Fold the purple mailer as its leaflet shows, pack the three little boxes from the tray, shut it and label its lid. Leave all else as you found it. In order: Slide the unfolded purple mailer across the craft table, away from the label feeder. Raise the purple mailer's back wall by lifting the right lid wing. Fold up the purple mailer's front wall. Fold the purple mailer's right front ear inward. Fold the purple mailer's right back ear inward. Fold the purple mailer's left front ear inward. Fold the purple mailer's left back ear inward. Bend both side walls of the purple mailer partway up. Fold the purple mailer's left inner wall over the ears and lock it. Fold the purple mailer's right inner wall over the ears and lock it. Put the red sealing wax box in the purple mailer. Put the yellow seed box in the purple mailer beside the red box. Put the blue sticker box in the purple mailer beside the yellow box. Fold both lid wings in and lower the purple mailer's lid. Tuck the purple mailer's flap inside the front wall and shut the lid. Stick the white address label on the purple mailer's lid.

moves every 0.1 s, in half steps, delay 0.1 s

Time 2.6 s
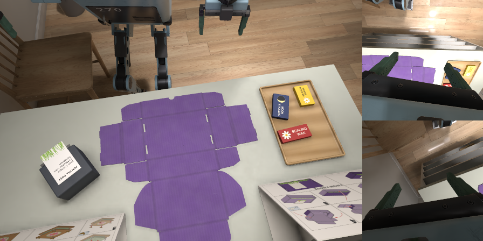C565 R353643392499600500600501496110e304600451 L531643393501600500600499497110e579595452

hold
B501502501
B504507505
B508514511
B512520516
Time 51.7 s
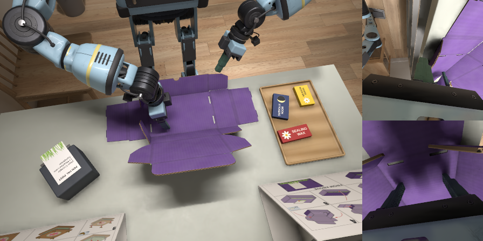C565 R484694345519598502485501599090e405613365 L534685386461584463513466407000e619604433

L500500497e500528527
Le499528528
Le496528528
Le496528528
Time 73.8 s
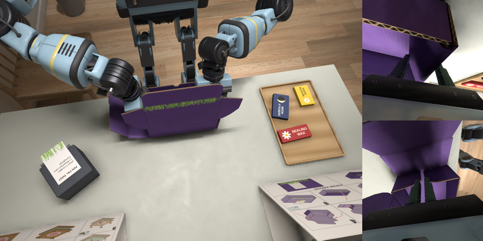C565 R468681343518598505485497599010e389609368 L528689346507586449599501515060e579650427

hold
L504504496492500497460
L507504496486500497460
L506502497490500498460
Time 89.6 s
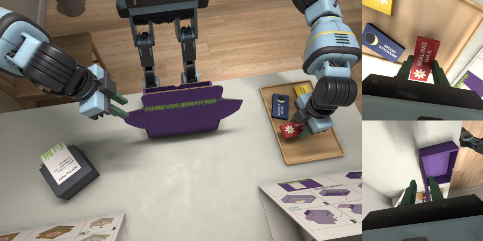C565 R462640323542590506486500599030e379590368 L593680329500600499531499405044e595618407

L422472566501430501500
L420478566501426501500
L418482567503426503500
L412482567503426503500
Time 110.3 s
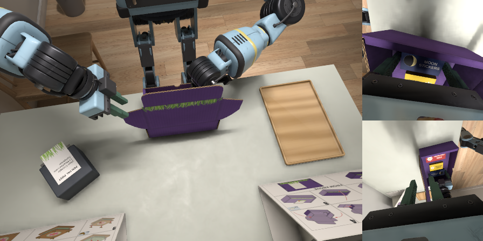C565 R462640323542591506486500599030e379590368 L516694351500600500514500401101e574630400

L501418499
L507400499499498501500
L513402502501494504500
L528408504500482511500
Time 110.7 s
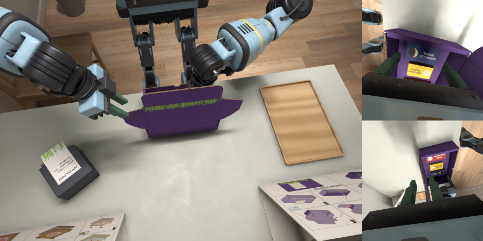C565 R462640323542590506486500599030e379590368 L516679351499600499514500401101e578624398

L545414505496472517500
L561424507496464520500
L568428506496458522500
L568432506496456525500
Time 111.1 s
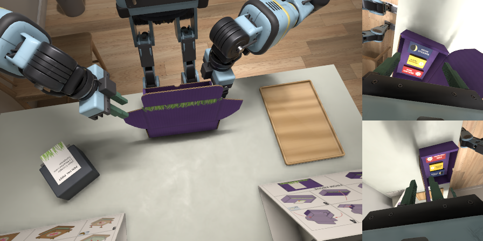C565 R462640323542590506486500599030e379590368 L525661352489599496533500405101e589619403

L566432501495462527500
L556434478493484525500
L543438455491510522500
L521454437489536515500
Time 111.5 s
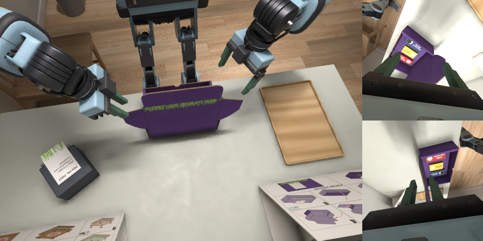C565 R462640323542590506486500599030e379590368 L539646351472595487554504416101e603616414

L504472431490550509500
L488492434490552507500
L485506446491544505500
L488510470494526503500
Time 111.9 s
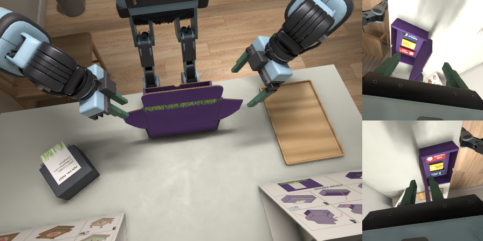C565 R462640323542591506486500599030e379590368 L541639337460591492525502403101e598612406

L496504490
L500500500
hold
R500504500500500500494 L499504501500500500460
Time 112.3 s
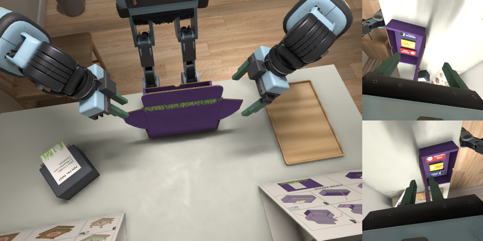C565 R462640323542591506486500599030e379590368 L540640333458590495513500401101e595612403

R510522502501506501500 L489522500501500499460
R521540505503510500500 L480542499501498499460
R524548505 L477548499500498500460
R521540502 L482540498500498500460
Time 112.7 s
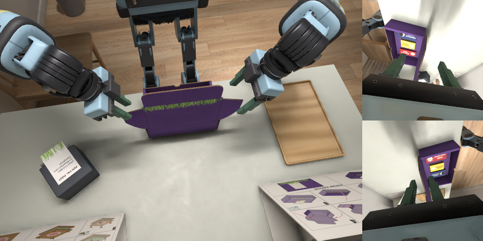C565 R464645324542591505490499599030e381592368 L537645333458591495514501401071e594614403

R513524502 L489522500500500500468
L496510498
R500500500 L500502500
hold
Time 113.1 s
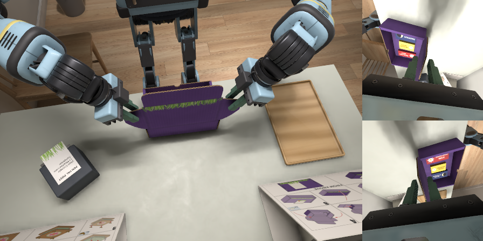C565 R467650324542590505491499600024e383595367 L535650333458591495514501401025e592617403

hold
hold
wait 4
R501498499500500500476 L500500500500500500476
hold
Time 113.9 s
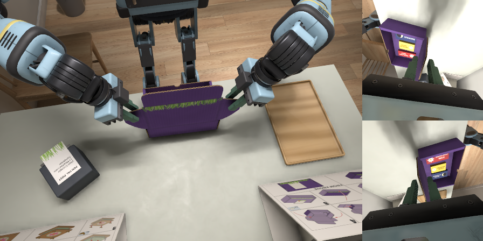C565 R467650324542590505491499600024e383595367 L535650333458591495514501401025e592617403

R500500500
hold
hold
hold
R500502500500500500500
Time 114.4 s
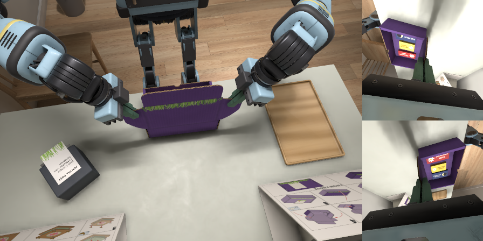C565 R467650324542590505491499600002e383595367 L535650333458591495514501401002e592617403

hold
R500502506500512500500 L500498503500486500500
R500502508500534500500 L497496508497460500500e525504524
R499502514500554500500 L495496513497440500500
R502502517501566501500e480486508 L492496515500432500500
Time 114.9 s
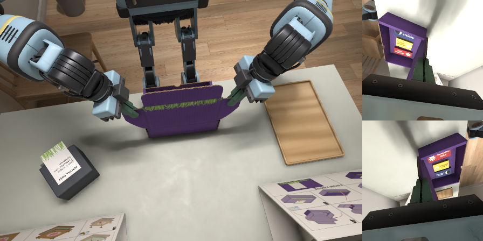C565 R467650325543590497507500600002e381594368 L535650334460591486533500406002e594617405

R505502517501572501500e488500505 L491498514501428501500
R506502516500574503500e500532506 L488500514499426501500e498530518
R508502517499576501500e513558505 L487500515497426503500e487534512
R511502517497580500500e530572503 L484500515496422501500
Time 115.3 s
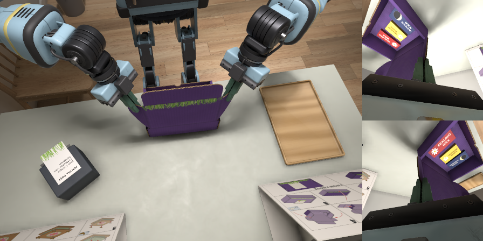C565 R468650329536590475556501583002e377596370 L533650338473590467576499436002e597621411

R513504518494586497500e545564496 L481500515494416503500
R513506520489584494500 L480502516488416505500
R513508523483578491500 L479506519481424506500
R510512529475564488500 L482512525471438507500
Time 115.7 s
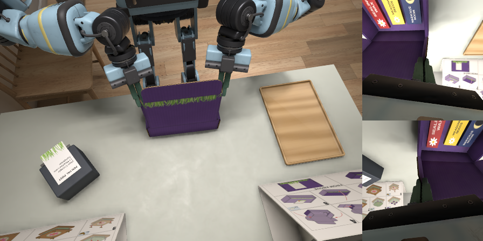C565 R471651333517587453593502536002e385609370 L529651341498587450600497491002e591628410

R507518534467550487500 L485516531463452507500
R501524540458534487500 L487524536456468505500e487558553
R497532541451516485500 L491528541450484502500
R493538539448506488500e500550530 L494534541446494498500
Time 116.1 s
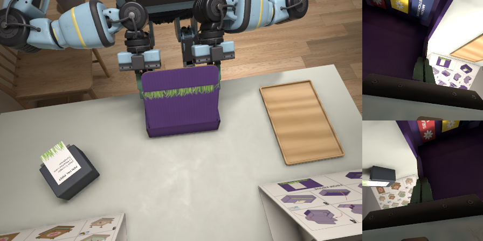C565 R472654341506568427600497505002e393619371 L526655348514568428597503522002e585639416

R493542537448504491500e503548530 L496538537446498495500
R493544531448502494500e507548531 L497542532448502494500
R492548527449500495500e510548532 L499544528449502492500
R492546521453498497500e507550537 L498540521455504493500
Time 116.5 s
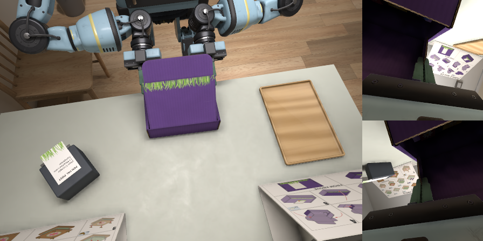C565 R472662348509534406600493507002e394630378 L525663356517533407598506521002e587647432

R492540515459498497500e501556548 L499538514461504493500
R495532510470500497500e500546547 L501528510472504496500
R497524506482502498500e501532534 L501520507482502498500
R497514500490502498500e501516518 L500510503490502501500
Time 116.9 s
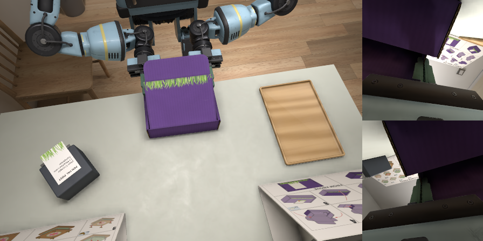C565 R471669352511507401599494510002e395640386 L525670359517506402598505517002e586651439

L500506500
hold
hold
R500500500500500500500
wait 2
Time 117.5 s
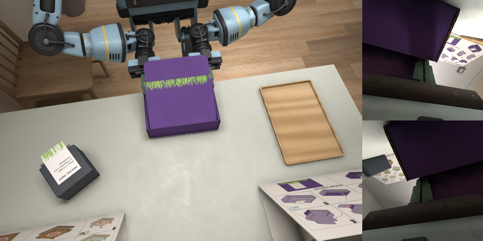C565 R471670352510504401599494510002e395642389 L525671359517503401598506517002e585651440

hold
R499500499500500500540
R499500499500500500540
R501500499499500499540
R501500499499500499540
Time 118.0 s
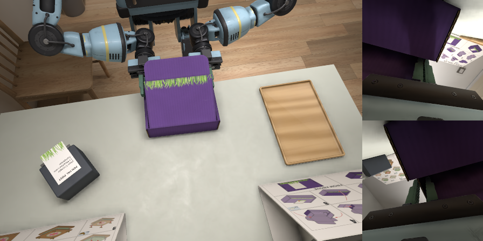C565 R471670352510504401599494510023e395642389 L525670359516503401598506516002e586651440

R500500500500500500540
R500500500500498500540
R500500500500500500540
R500500500500500500529
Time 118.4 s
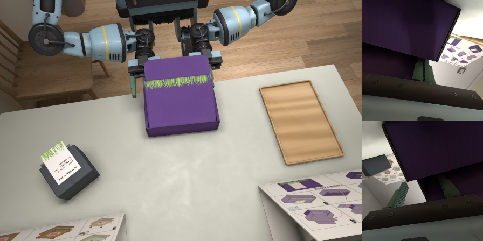C565 R471670352511504401599493510081e395642389 L525670359516503401599506516002e586651440

hold
hold
R498500504
R495500527e491516525
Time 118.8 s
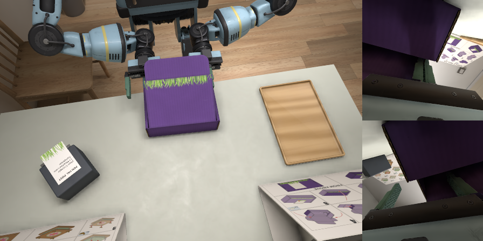C565 R471670352511504401599493510110e395642389 L525670359516503401599506516002e586651440

R491500552501500501500e482532549
R488500558e481534556
R481498545501500504500e471524551
R443496512509496519500e429484530
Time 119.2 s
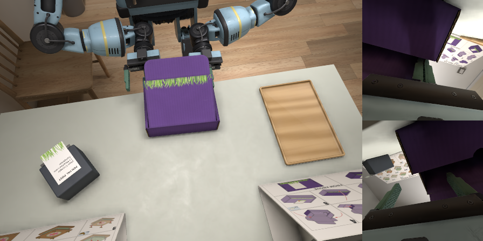C565 R469670361511505401599494510110e392647397 L525671359516503401599506516002e586651440

R407496482521488538500e389438504
R412494461531480551500e386406480
R440492455536472554500e412400470
R471488454536468554500e439404464
